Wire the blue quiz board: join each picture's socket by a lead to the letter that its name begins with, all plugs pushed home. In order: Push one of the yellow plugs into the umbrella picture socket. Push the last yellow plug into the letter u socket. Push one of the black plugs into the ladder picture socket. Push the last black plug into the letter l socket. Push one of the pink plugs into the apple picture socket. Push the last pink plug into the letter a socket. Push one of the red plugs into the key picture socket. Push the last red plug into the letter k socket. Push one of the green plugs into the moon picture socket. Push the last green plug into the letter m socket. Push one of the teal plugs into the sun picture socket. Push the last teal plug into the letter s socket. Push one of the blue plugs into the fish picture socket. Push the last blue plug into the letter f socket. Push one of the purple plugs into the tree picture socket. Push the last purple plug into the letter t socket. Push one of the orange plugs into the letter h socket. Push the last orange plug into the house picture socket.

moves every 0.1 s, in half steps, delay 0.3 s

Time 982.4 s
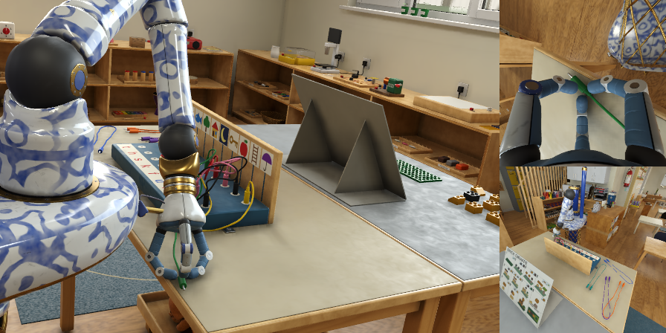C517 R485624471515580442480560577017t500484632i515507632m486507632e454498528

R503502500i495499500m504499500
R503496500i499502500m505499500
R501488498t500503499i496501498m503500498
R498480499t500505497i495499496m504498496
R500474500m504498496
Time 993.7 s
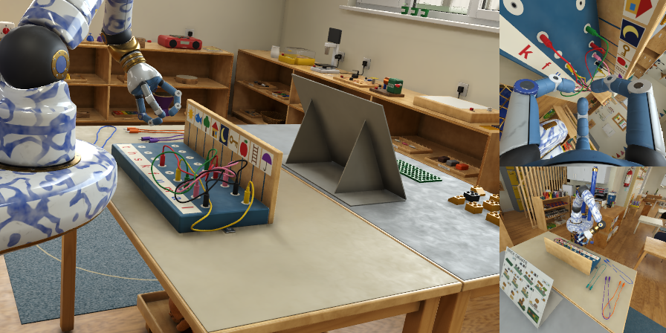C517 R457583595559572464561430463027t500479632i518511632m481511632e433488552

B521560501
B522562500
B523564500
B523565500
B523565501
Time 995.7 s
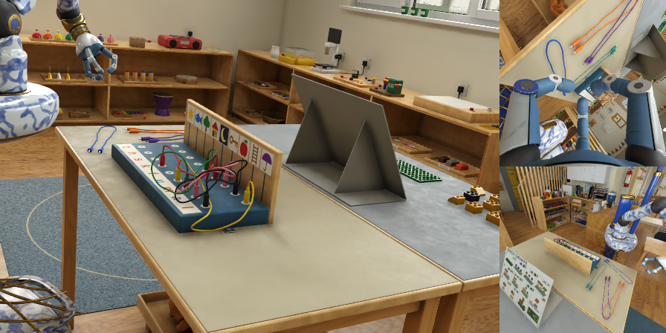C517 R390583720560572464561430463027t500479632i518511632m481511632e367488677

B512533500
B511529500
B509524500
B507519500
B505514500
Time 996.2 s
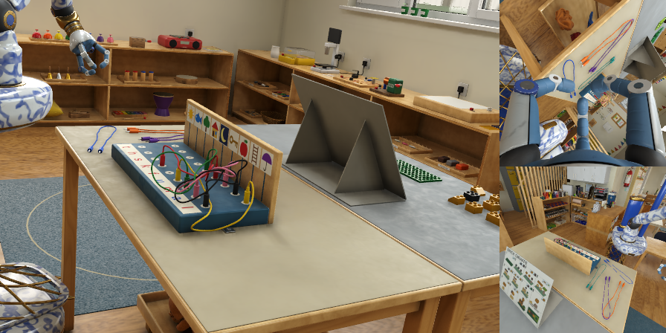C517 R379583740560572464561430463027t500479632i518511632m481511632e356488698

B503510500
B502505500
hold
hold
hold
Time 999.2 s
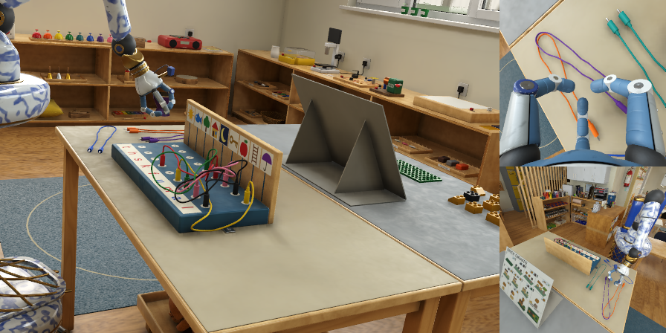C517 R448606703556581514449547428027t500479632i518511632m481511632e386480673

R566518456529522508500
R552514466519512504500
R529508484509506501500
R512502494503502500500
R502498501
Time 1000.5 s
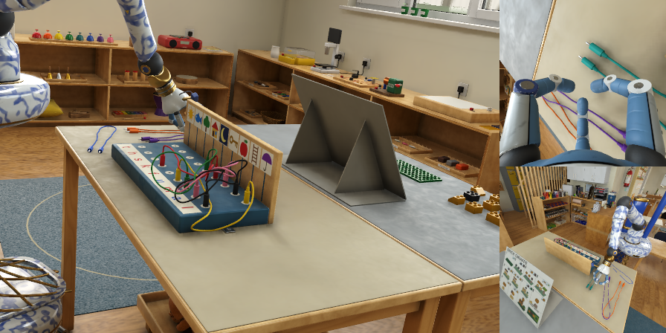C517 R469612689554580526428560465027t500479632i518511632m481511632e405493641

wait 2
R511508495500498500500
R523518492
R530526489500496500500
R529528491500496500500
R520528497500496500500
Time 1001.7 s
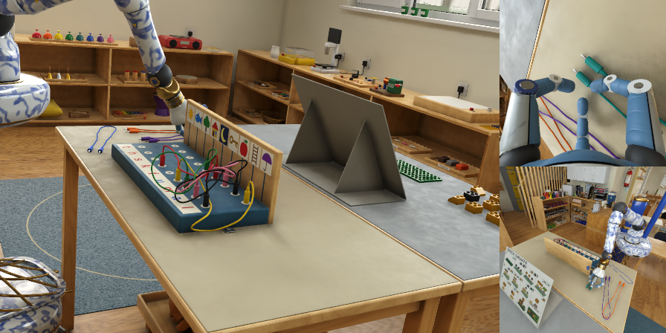C517 R476621688553580528429560462027t500479632i518511632m481511632e410503639

R499506502t500504500i496498500m504498500
R499506502t500504500i496499500m504498500
Ri495499500m504498500
Rt500504500m504498500
Rt500504500i495499500m504498500
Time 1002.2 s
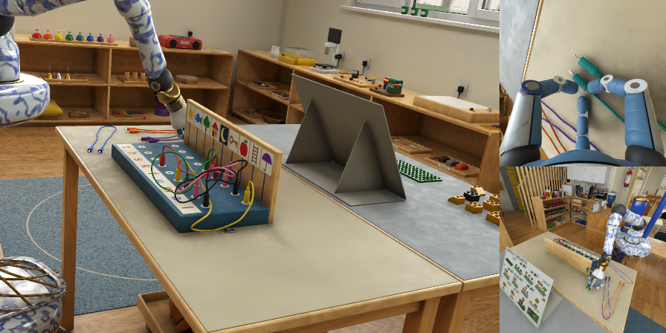C517 R477623688553580528429560462018t500484632i516507632m485508632e411505639

R500500503t500504500i495499500m504498500
R500496503t500499500i499502500m504498500
R500490503i500502500m504498500
R499480502t500501499i497500498m502499498
R498474499t500506497i493496496m505498496
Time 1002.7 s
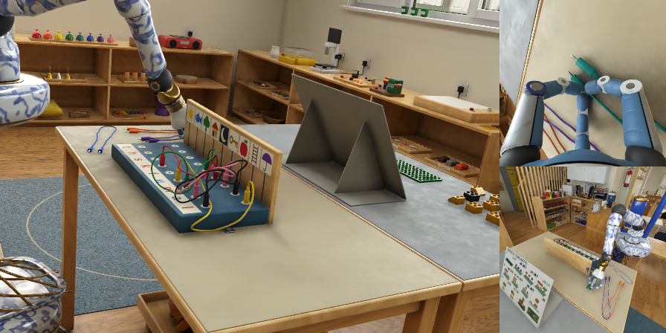C517 R477623688553580528429560462007t500489633i512505633m490505632e411505639

R500470500t500508496i489494493m507497494
R500472500t500507496m508497494
R500482500t500504497i490495493
Rm509498494
Rt500502499i492497495m507499496
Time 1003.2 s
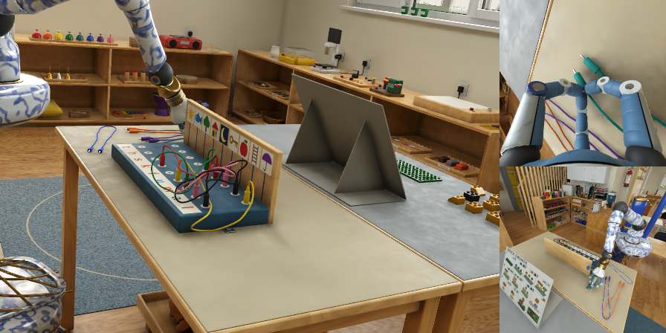C517 R477618688553580528429560462003t500492631i511505633m491502632e409500640

Rt500499501i497499498m503502499
R500494500
R503472500498496499500
R506446502493490495500t500501499i495498497m504500498
R509422501483476490500t500503497i492496494m508498495
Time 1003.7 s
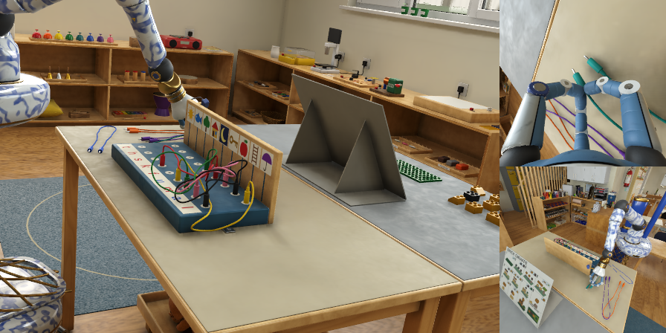C517 R477616688553580528429560462003t500493631i511505633m491502632e408499640

R509406501473464486500t500505497i490495493m509497494
R508404499470460484500t500504497
R505408496470458484500
R499412494469458485500
R490418490467458484500
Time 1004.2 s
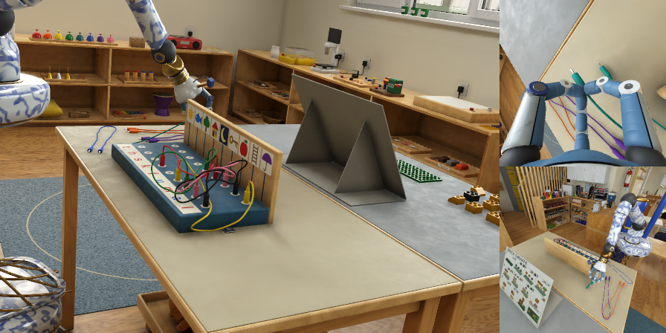C517 R478599689554579528442559444003t500493630i511504632m491502632e400486645

R475432480468458482500
R460448469468458482500
R450466467467458484500
R444480465466458486500
R442488464468458487500
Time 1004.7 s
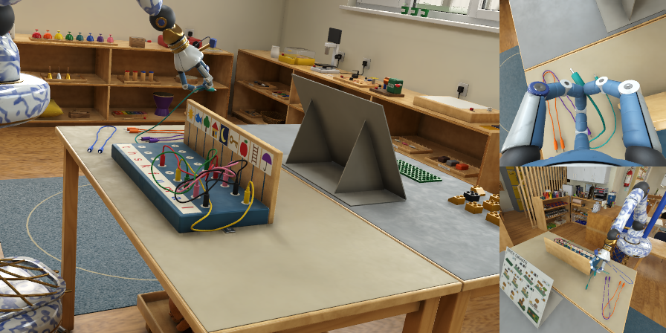C517 R476577686556578526480544412002t500494630i510504632m491502632e385472647

R442494464468458487500
R442496464469458485500
R442498464467458484500
R443498462466458486500
R447500460465458487500
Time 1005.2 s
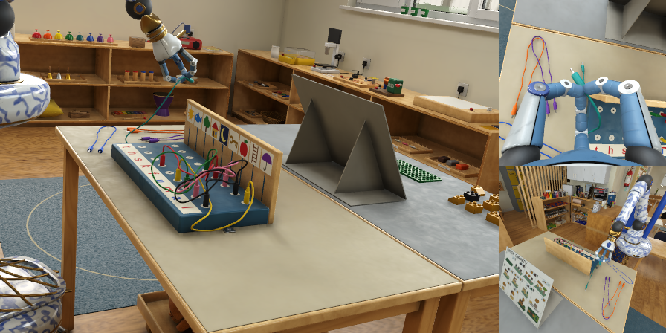C517 R461571676558578525523514404002t500494630i510504632m491502632e372463640

R458500453468458487500e462488485
R471498447468460487500e471492482
R499498443465460487500e490498473
R528498444465460487500
R549502449465458487500
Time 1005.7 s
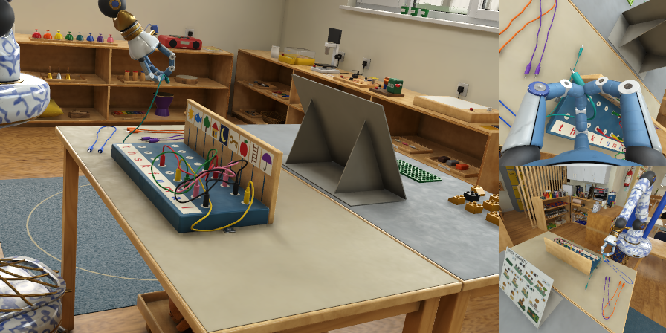C517 R447570665560576524558479422002t500494630i510504632m491502632e360459635

R557508457466460486500
R556526463466460486500
R546546474466460486500
R528566485463460486500
R512580496463460486500
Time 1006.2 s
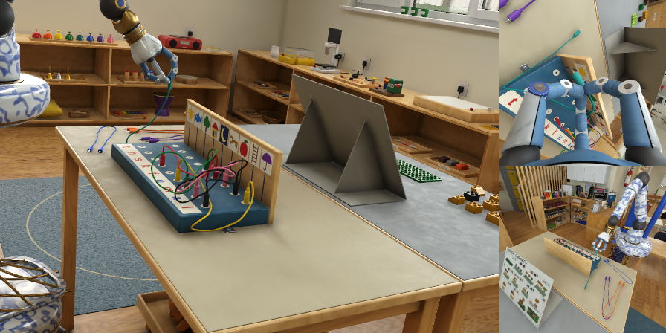C517 R455571651561576523577450461002t500494630i510504632m491502632e364461626

R502588504466462486500
R495588507468466487500
R493574507475476490500
R494556505485488494500
R496530502
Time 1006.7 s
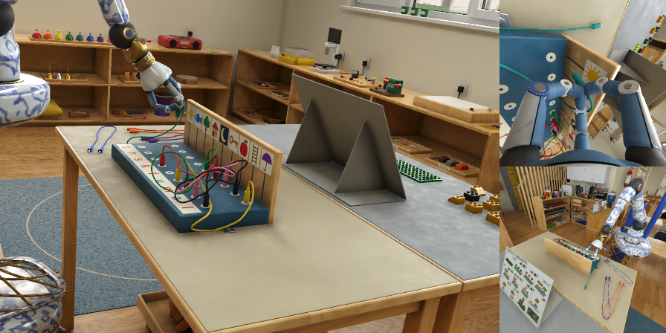C517 R461590648562575523575435510002t500494630i510504632m491502632e384471634

R499508502498500499500
hold
Rm510498494
R500500500
hold
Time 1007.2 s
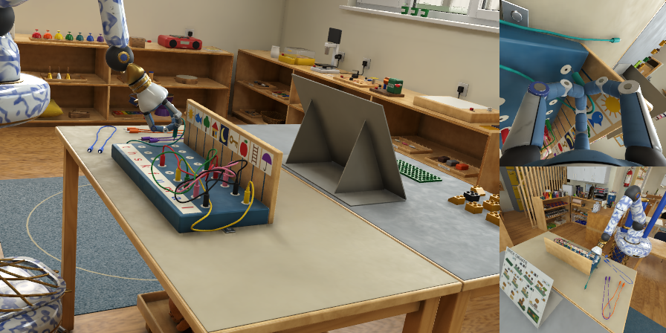C517 R460602649564574521569433527002t500494630i510504632m491502632e393479641

hold
R501504498495492497500
R503506495487486494500
R505506493486484492500
R503506495487484494500
R503508495492490494500
R504508498
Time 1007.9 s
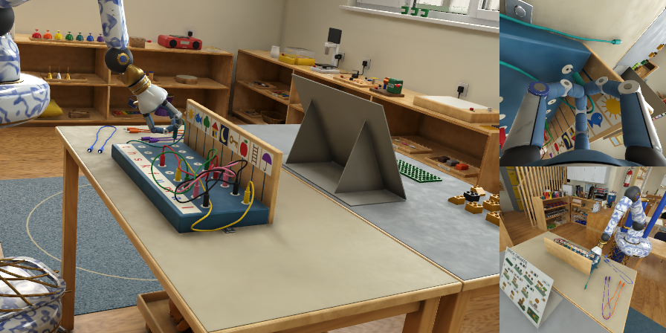C517 R461603648564574521566433534002t500494630i510504632m491502632e394480642

R506506499500500500500
R504506498
R500506500
R499506502
hold
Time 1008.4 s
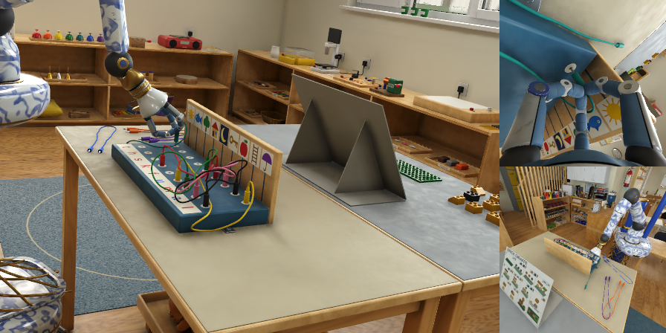C517 R462605647565573521561433543002t500494630i510504632m491502632e396482643

R498504499
hold
hold
R500506500
R500512500
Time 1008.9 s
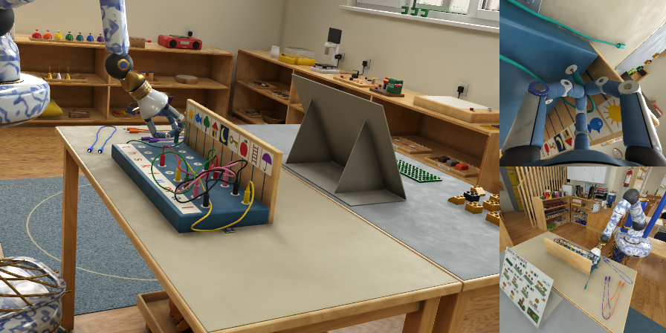C517 R462606647565572521560433543002t500494630i510504632m491502632e397483643

R500516500
R500514500
R500518500
R500520500
R500520500t500502499
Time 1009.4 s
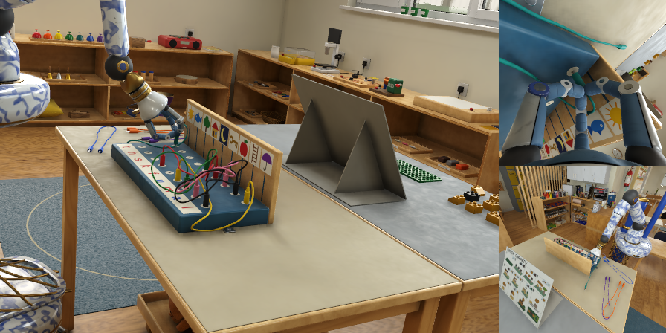C517 R462607647566572522560433543002t500494630i510505632m490502632e398484643

R503520500
Ri493493496m511497494
Rt500498502i497495499m507499497
hold
hold
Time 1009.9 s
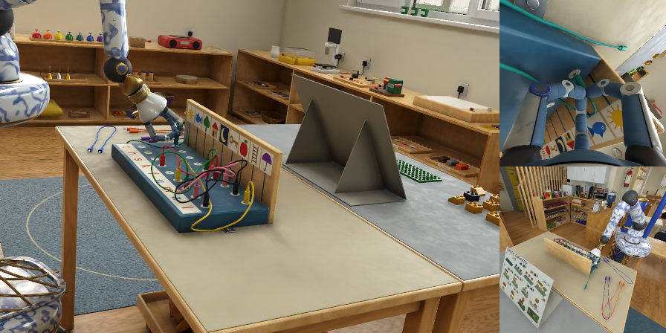C517 R461608647566572522560432542003t500496628i509508630m489503632e399485643

R503520500
hold
R503520500
R504522501
hold
hold
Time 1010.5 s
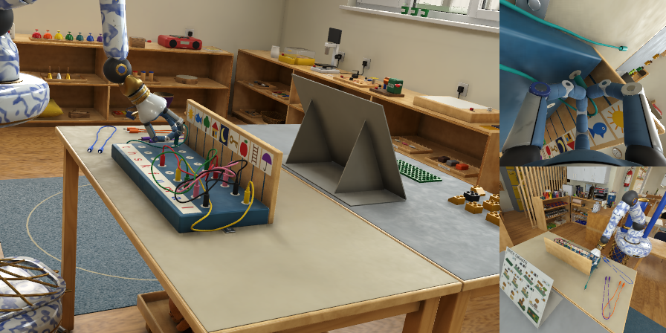C517 R461608647566572522560432542004t500496628i509510630m489505632e399485643

R504522501
R504524501
hold
R504524501
Rt500499501
hold
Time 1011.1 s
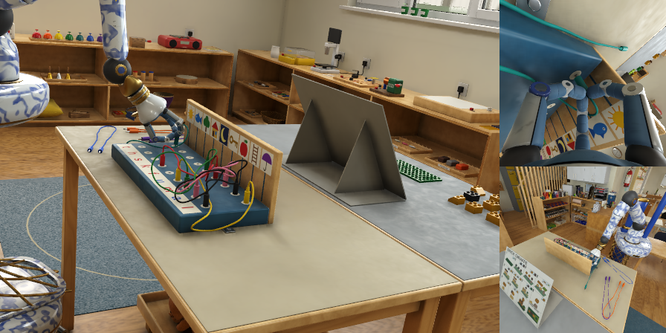C517 R461609647566572522560432542006t500495629i509511630m488506632e400486643

R504524501
hold
hold
hold
R502524501
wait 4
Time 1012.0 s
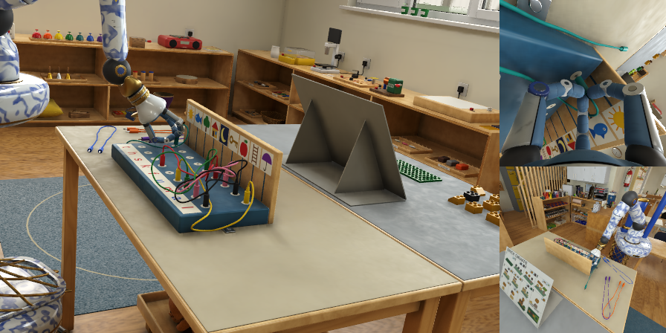C517 R461609647566572522560432542007t500494630i509511629m488507631e400486643

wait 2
R503502500500500500500
hold
R504506501
Ri496495499m507498497
hold
R503506500i497497499m505499498
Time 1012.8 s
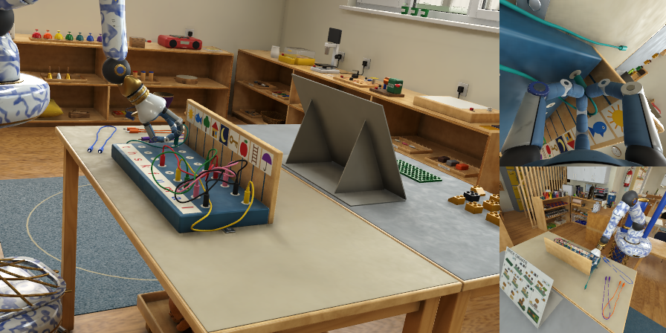C517 R461608647567571522559431542005t500493630i509508630m489504633e399485643

R503500500i499499500m501500500
R503496500t500499500i500501500m499500500
R503494500t500498500i501501500m498501500
R503494500502502501500t500498500i502502500m497502500
R502496501508510506500t500497500i503502500m497502500
R503498502516518509500t500490501i507503501m494504500
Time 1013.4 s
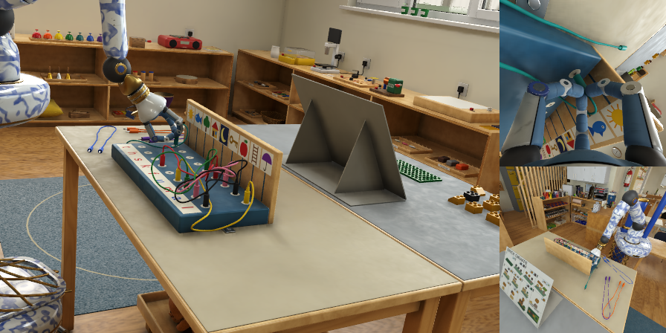C517 R461608647566572522560432542006t500492631i510508631m489504633e399485643

R503498502519522508500t500488501i507503501m495504500
R502498501516518509500t500490501i505501501m496504500
R499500502508510506500t500496501
hold
Ri501499501
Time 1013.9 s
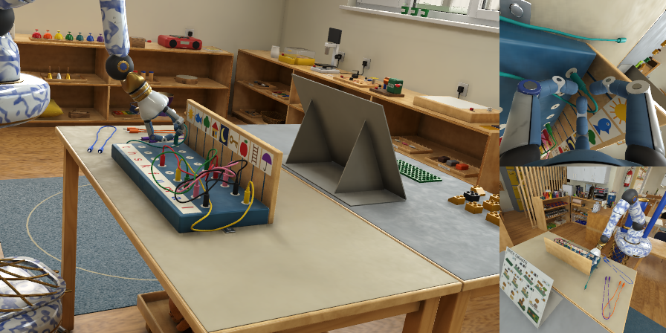C517 R462607647565573521568432526023t500481632i516511632m483508633e397483641

Rt500502501i500499501m501500500
Rt500506500i497497500m505498500
Rt500505500i496497500
Rt500505500i496497500m505497500
Rt500504500i496498500m505497500
Rt500504500i495498500m505497500
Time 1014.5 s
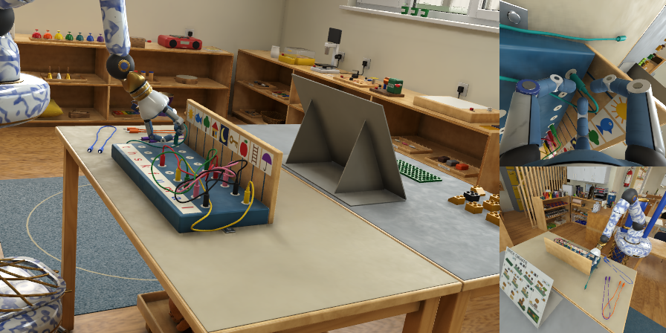C517 R462607647564574521570433523023t500481633i517510633m483510633e397483640

Rt500504500i495498500m505497500
Rt500499500i496497500m505497500
R502500501i500500499m505497500
Rt500500499i499499499m501499499
Rt500504498i495498497m504498497
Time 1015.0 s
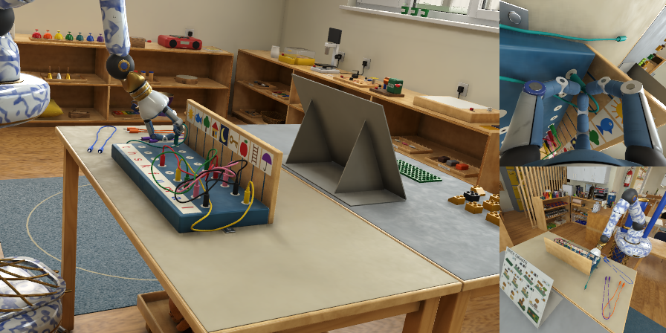C517 R462607647564574521570433523009t500487633i511507633m490506633e397483640

Rt500506497i492496495m506497495
Ri493497496m505498496
hold
Rt500505498i493496496m506497495
Ri492496495m507496494
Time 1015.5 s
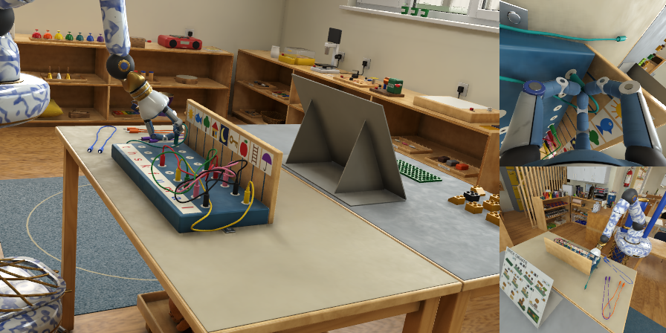C517 R462607647564574521570433523006t500488632i510505633m492504633e397483640

Ri493496495
Rt500504498i492496494m508496494
Rt500505497i491495493m509495493
Ri490495493
R500502500t500502499i492497495m508497494
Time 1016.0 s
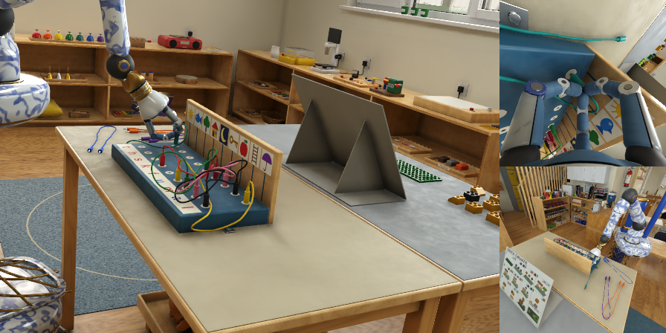C517 R462607647564574521570433523004t500490631i510505633m492504633e397483640

R498506499
R498510499t500503499i491496494m509496494
R500514500m510495493
R500518500
R500520500t500502499
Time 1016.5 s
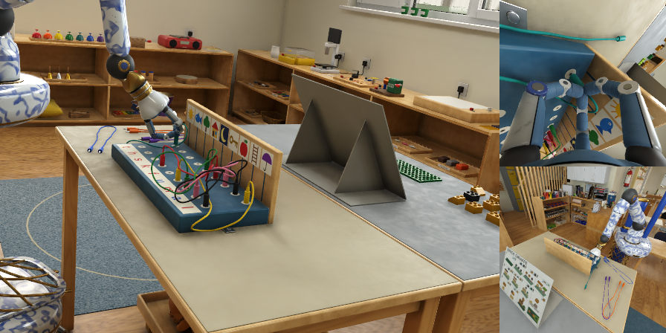C517 R462607647564574521570432523002t500492630i509504632m492504632e397483640

R500522500
R500518500
R500516500
Ri490494494
hold
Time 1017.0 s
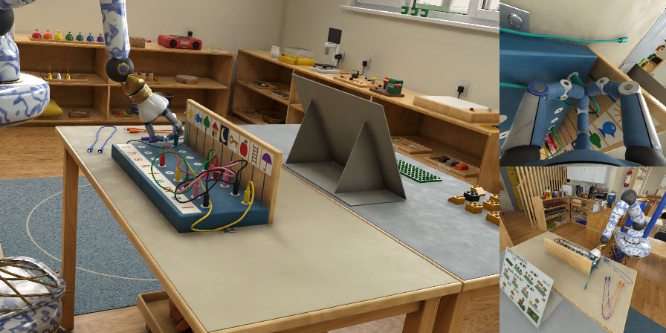C517 R462609647565573521570432523002t500494629i509506632m492505632e399485640

hold
R503506500t500501500i491494494m509494494
R503500500t500496502i496497497m503497497
R501496498t500489503i504502499m495503499
R498494499t500486504i508505500m490506500
R496490499t500487503i509507501m489507501
R492484497t500493502i507505502m493505502
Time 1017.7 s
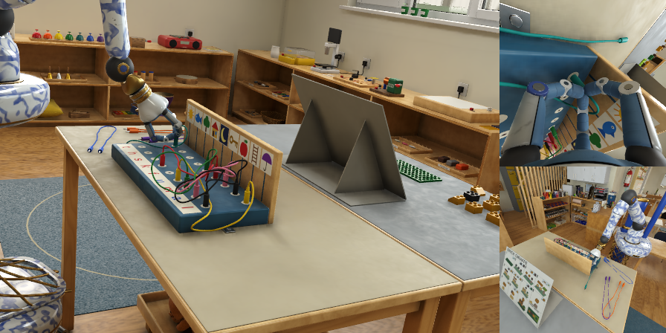C517 R462608647564574521570432523002t500493629i510505632m492504632e398484640

R486474495t500498500i503502501m497502501
R485464494
R489444495505508503500
R493426495514516508500t500501500
R495414497524526515500
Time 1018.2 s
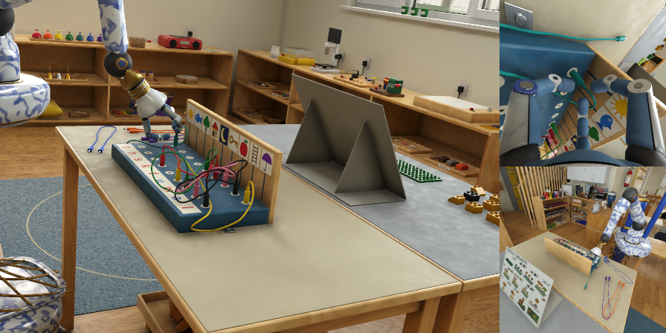C517 R460605647564574521570433523027t500478633i518511632m482511633e395481640

R497412498530534519500
R500426500527534517500
R503446502520528514500
R505460506518522513500
R510460510519524511500
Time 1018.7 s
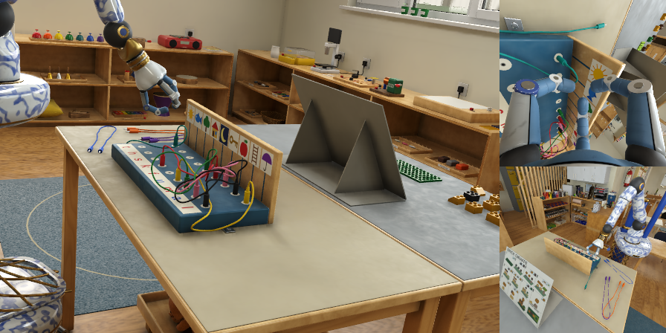C517 R458585646561577521579438499026t500479633i518511632m482511633e377467632

R521454522522532513500
R529452543529540518500e504524439
R535464554532544520500
R539478559532544520500
R541488563529544521500
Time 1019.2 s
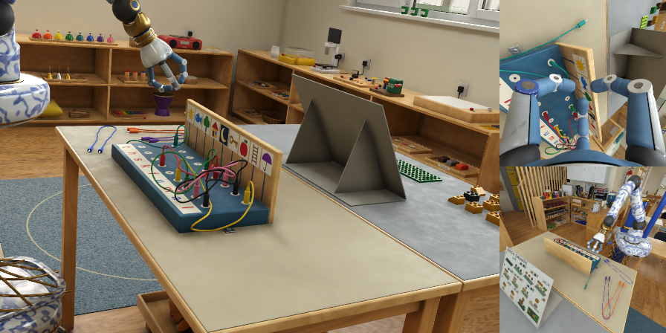C517 R460571649556580520581452466026t500479633i518511632m482511633e368466615

R542492562528546520500
R541496559526546519500
R540498558525548520500
R541502556525548520500e549526538
R541506556523548519500e549532538
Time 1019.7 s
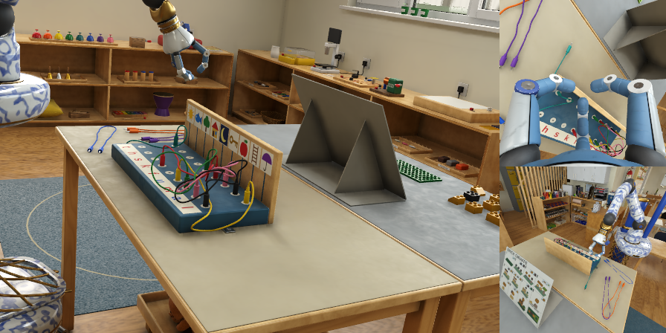C517 R470565664548585521563483424026t500479633i518511632m482511633e378471617

R539514555522550518500e547534544
R537524551520550520500e546536545
R530540541520550520500
R524556529519550518500
R513566516519550518500
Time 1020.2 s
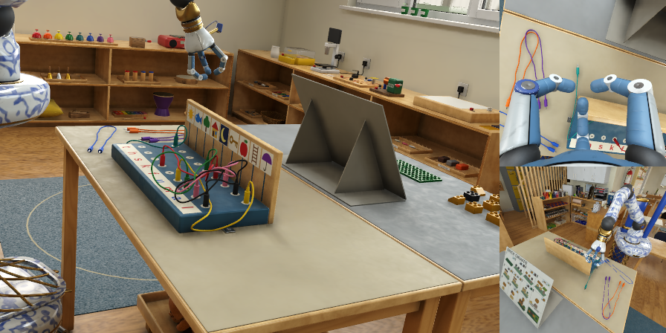C517 R481567680539590521523513403026t500479633i518511632m482511633e392479628

R507572505518550520500
R504578498516552519500
R501584496514552518500e527542514
R497588493513550519500e528546513
R497588490512546518500e523542526
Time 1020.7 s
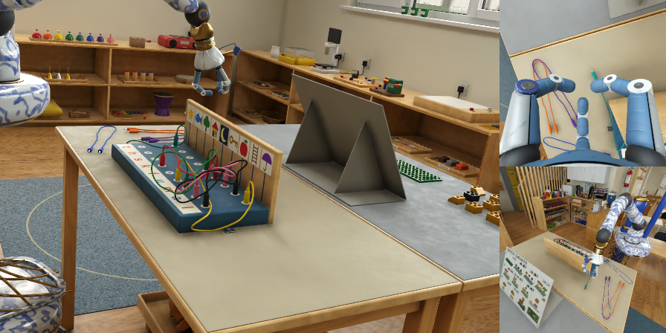C517 R486583687530593521472530409026t500479633i518511632m482511633e403490637

R496576492509534511500e517532532
R496556495505520506500e510522527
R496530495502510504500
hold
hold
